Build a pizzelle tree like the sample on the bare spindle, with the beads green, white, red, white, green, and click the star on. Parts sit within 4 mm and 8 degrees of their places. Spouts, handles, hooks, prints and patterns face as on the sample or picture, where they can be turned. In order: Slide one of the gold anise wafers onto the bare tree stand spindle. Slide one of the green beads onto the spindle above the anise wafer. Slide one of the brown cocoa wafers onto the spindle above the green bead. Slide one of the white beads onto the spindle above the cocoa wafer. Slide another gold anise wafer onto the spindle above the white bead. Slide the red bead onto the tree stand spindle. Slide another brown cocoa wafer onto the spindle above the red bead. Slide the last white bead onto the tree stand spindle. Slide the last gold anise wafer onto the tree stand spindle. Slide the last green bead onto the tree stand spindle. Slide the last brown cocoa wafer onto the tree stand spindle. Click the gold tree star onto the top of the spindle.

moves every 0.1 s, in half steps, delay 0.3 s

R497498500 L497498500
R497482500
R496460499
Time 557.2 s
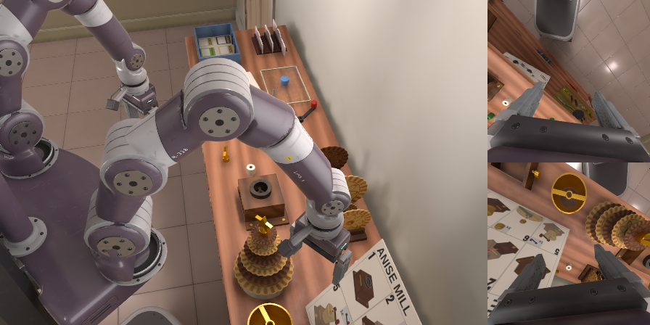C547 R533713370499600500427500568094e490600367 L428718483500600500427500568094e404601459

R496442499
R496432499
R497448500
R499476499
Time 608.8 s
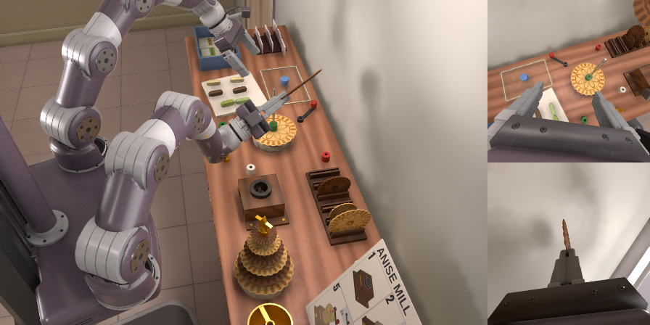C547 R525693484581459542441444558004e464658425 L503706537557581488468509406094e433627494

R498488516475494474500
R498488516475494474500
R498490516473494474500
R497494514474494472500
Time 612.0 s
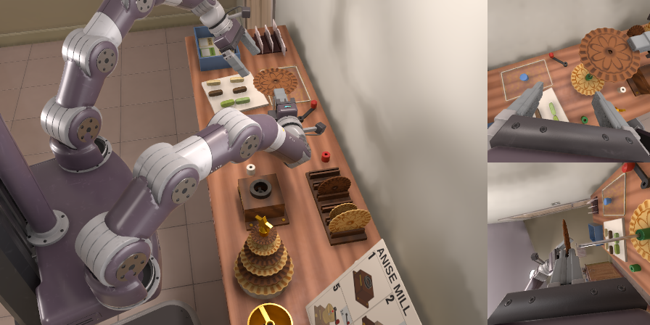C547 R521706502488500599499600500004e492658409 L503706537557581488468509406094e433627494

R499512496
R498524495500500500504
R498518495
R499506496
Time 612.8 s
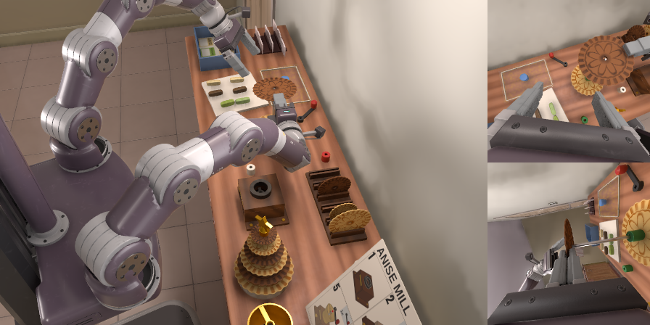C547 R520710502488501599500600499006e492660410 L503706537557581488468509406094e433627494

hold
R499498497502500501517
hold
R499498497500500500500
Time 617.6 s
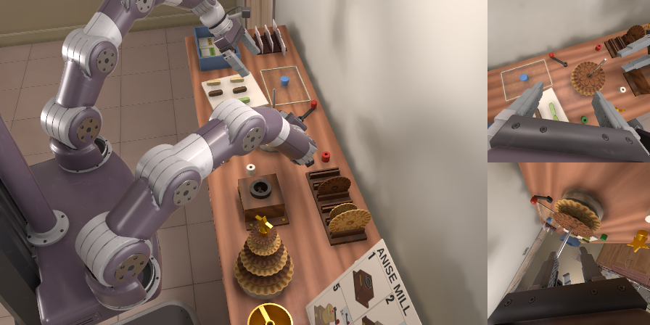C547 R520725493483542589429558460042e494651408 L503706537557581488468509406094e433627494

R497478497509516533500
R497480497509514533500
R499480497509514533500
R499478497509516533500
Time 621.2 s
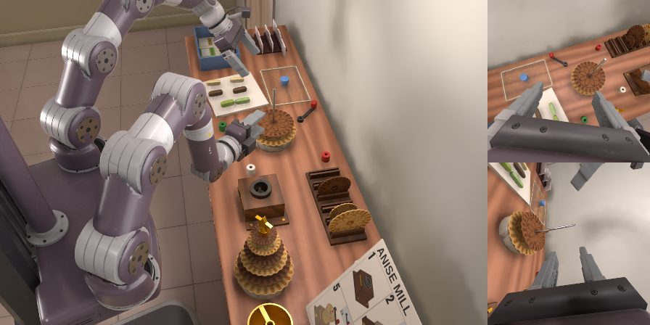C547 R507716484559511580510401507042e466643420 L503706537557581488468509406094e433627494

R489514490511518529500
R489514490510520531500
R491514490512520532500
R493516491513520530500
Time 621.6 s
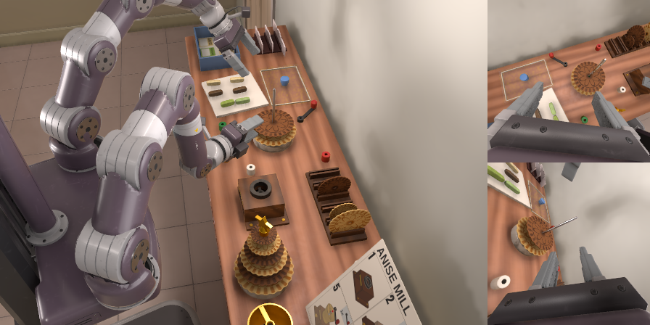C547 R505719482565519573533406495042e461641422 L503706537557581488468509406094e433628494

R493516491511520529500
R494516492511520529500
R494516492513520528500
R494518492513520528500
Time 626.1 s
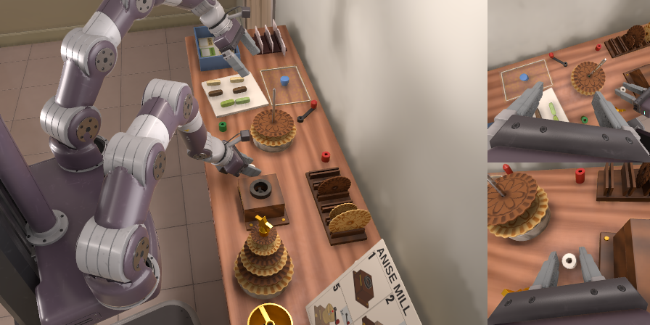C547 R502758478560574530545500411025e458653429 L503706537557581488468509406094e433628494

R501498498500500500496
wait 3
R499480497500500500504
R500460500500498500500
R505438515500496500500
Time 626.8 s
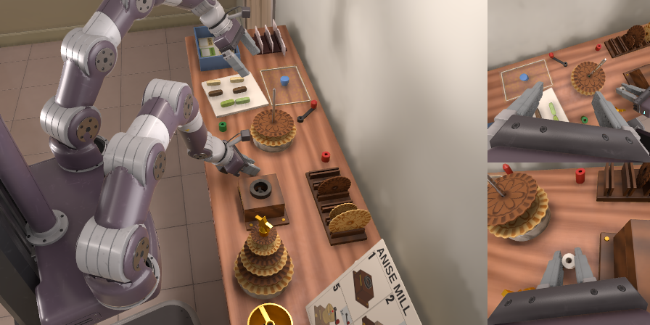C547 R502758478560574530545500411025e458653429 L503706537557581488468509406094e433628494

R511424529500494500500
R516416540500492500500
R518416545500492500500
R517416547500492500500
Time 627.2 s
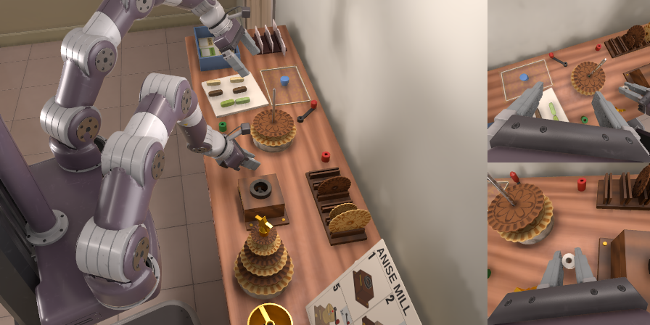C547 R503750480559574531547500412025e458647427 L503706537557581488468509406094e433628494

R517416547500490500500
R517416547500490500500
R517418547500490500500
R516418546500490500500
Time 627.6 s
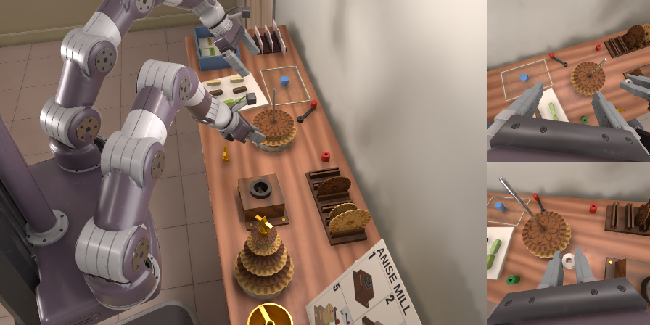C547 R507732490557575534552500414025e459638424 L503706537557581488468509406094e433628494

R514422543500492500500
R511438534503492499500
R507460522
R503478510500498500500
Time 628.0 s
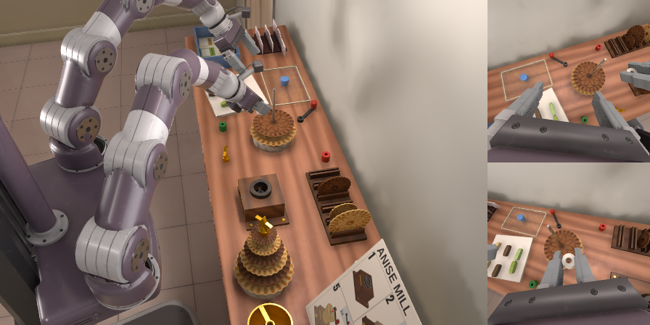C547 R511712502554575539558500419025e460633422 L503706537557581488468509406094e433627494

R500492500
hold
hold
hold
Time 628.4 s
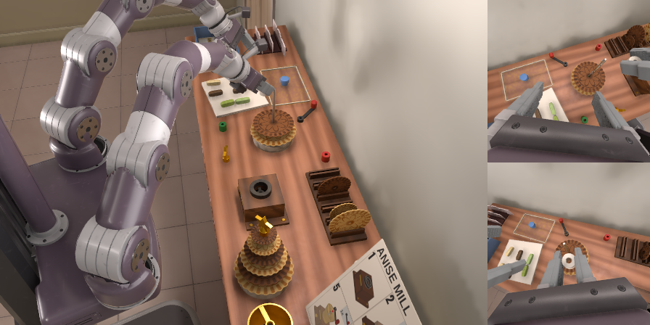C547 R513705506553574540560500420025e461633422 L503706537557581488468509406094e433627494

R516500514500500500506
R531504532
R535510538
R530512534
R517514519
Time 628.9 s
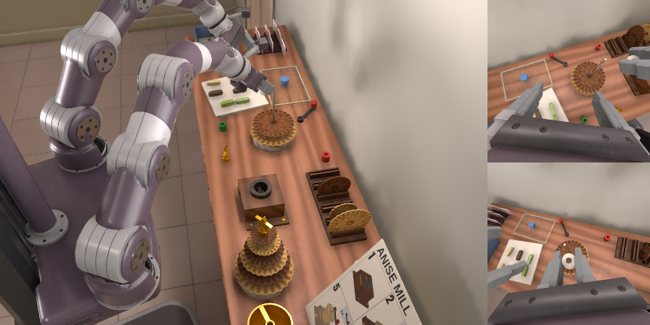C547 R514705508553575540560500420025e462635423 L503706537557581488468509406094e433627494

R503516503 L498496495
hold
R498502495
hold
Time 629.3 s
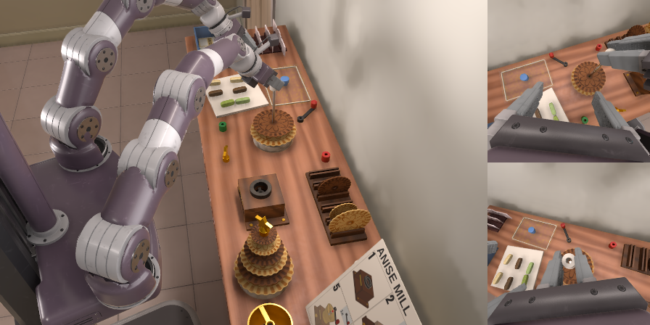C547 R521708515553575540560500420025e465648428 L503706537557581488468509406094e433627494

hold
R499516497502500501492
R499536497
R499558496
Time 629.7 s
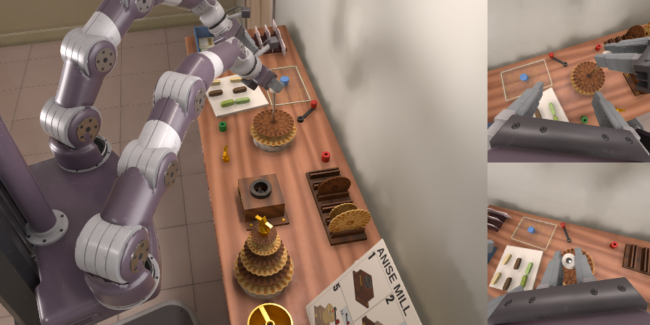C547 R520710515553574540561500420025e465648428 L503706537557581488468509406094e433627494

R499570496
R499578497
R499576497501500498500
R499568497
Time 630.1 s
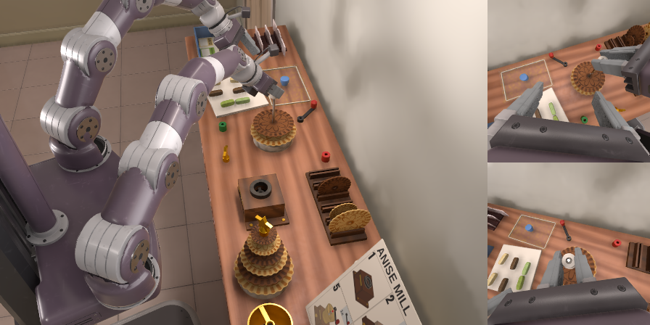C547 R521717515553575541560501420025e466652430 L503706537557581488468509406094e433627494

R499556497
R499536497
R499516497500500500512
R497504497
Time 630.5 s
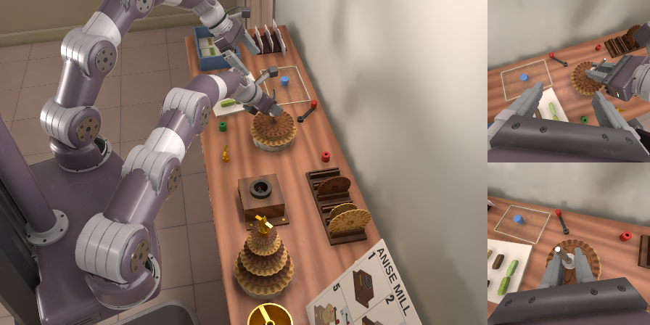C547 R521734515553574541560500420025e467663432 L503706537557581488468509406094e433627494

hold
hold
R499498496
hold
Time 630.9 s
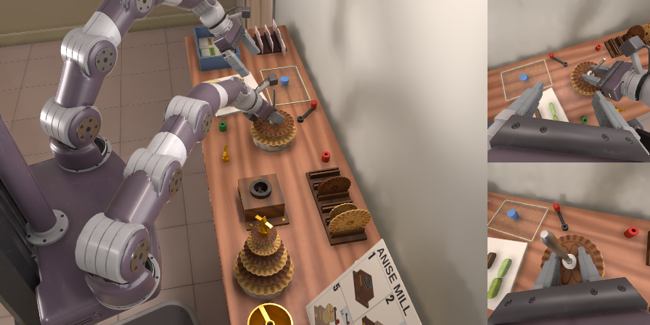C547 R521740515553574540560500420037e467667433 L503706537557581488468509406094e433627494

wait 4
R498496495
hold
hold
hold
R485488484
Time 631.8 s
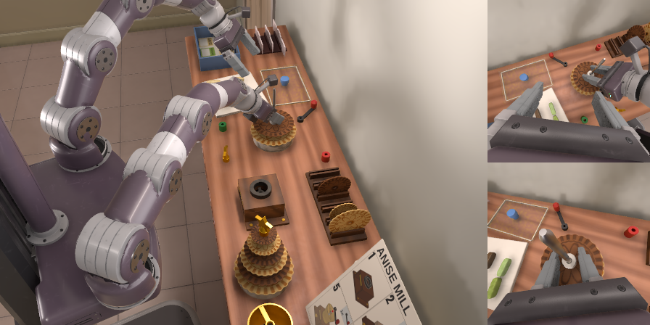C547 R521740515553574540560500420037e467667432 L503706537557581488468509406094e433627494

R470480470
R464472447500502500500
R469470425499506502500
R497474408499510504500
R528484397496514505487
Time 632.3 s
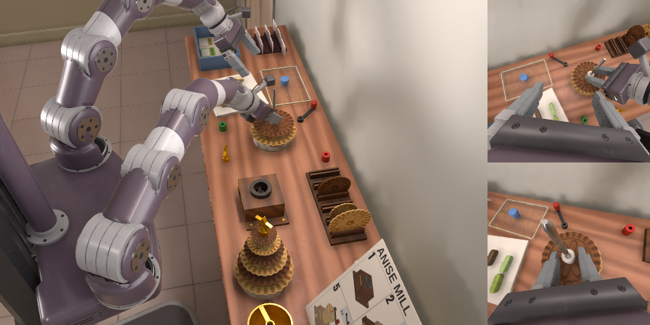C547 R518738513553574541560500420037e465660432 L503706537557581488468509406094e433627494

R542490394496514505500
R545490393496516505500
R542488394496516505500
R540486393496516505500
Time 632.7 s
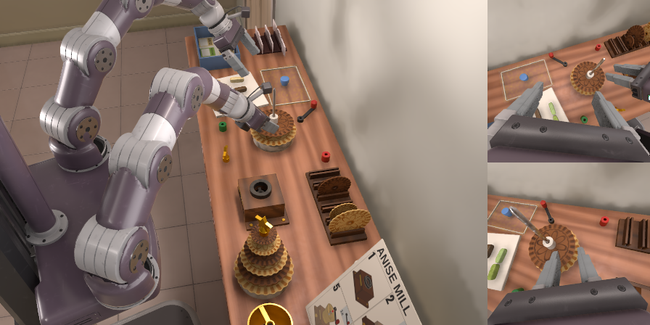C547 R517733495554575537555501417023e465643425 L502706537557581488468509406094e433627494

R540486393496516505500
R542488394496516505500
R544490395496516505500
R544488395498516506500
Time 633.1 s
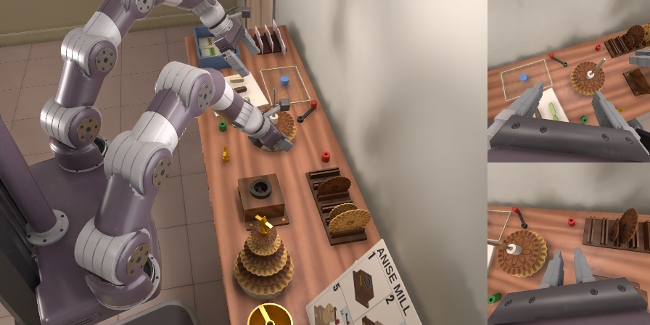C547 R526730473555578530546502411024e471633415 L503706537557581488468509406094e433627494

R542488394496516505500
R540488393496516505500
R540488393496516505500
R542490394496516505500
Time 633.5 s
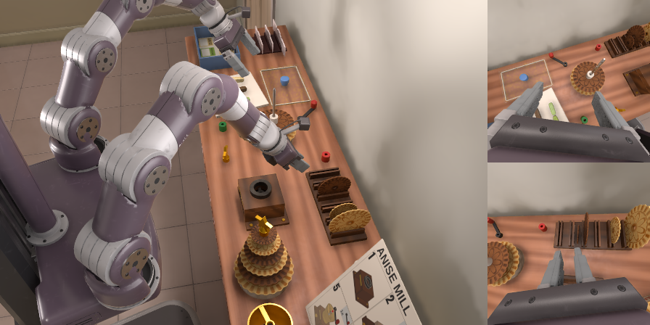C547 R536728452554581522536502407024e476627404 L503706537557581488468509406094e433628494

R546498402496516505500
R546506412497514503500
R538516441499510502500
R525520473
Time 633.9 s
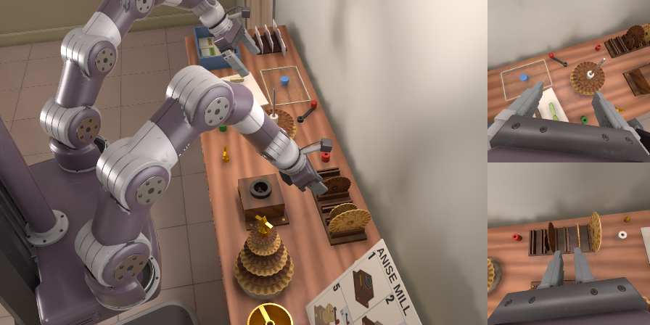C547 R546725427553584514524501403024e482622391 L503706537557581488468509406094e433628494

R512514491498502499500
hold
hold
R499498497500500500500
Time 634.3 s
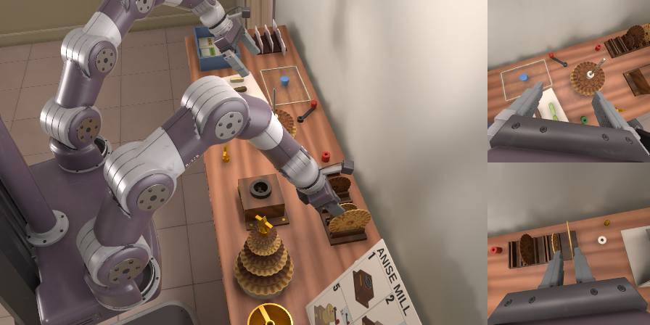C547 R553729417552585510518501402024e486624388 L503706537557581488468509406094e433628494

hold
hold
hold
hold
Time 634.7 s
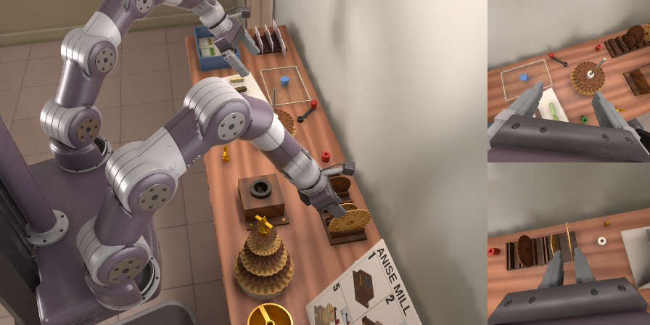C547 R553729417552585510518500402024e487624389 L503706537557581488468509406094e433627494

hold
hold
R498500499
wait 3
R503508497
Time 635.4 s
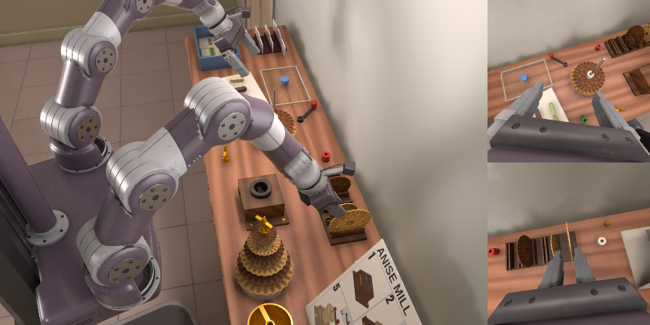C547 R553729417552585509518500402024e487625389 L503706537557581488468509406094e433628494

R508518496
R514524496
R515528499
R513524500
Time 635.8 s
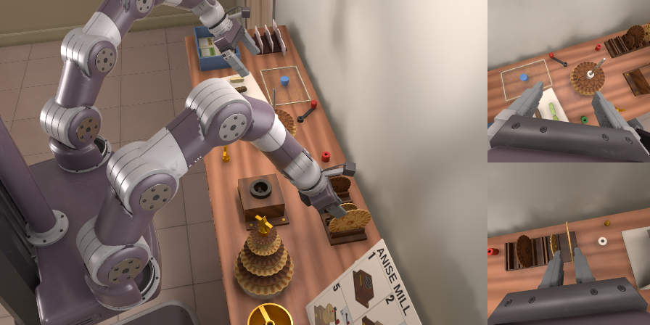C547 R554731418552585509518500402024e488625389 L503706537557581488468509406094e433628494

R509514499
hold
hold
hold
